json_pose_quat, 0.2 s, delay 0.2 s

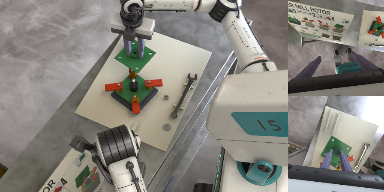R 470 -389 144, 0 0 -100, -100 4 0, 31. L 354 118 346, 0 0 -100, 0 -100 0, 128. Base. Camera 235 343 1221, 14 -47 -87, -97 -23 -3
{"right": {"position": [0.470, -0.389, 0.144], "rotation": [0.000, -0.694, 0.720, -0.001], "gripper": 0.031}, "left": {"position": [0.354, 0.118, 0.346], "rotation": [0.000, 1.000, 0.000, -0.001], "gripper": 0.128}, "base": [0.000, 0.000, 0.000]}

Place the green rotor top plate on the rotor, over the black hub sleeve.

{"right": {"position": [0.459, -0.314, 0.151], "rotation": [0.001, -0.684, 0.730, 0.000], "gripper": 0.022}, "left": {"position": [0.353, 0.118, 0.346], "rotation": [0.001, 1.000, 0.000, 0.000]}}
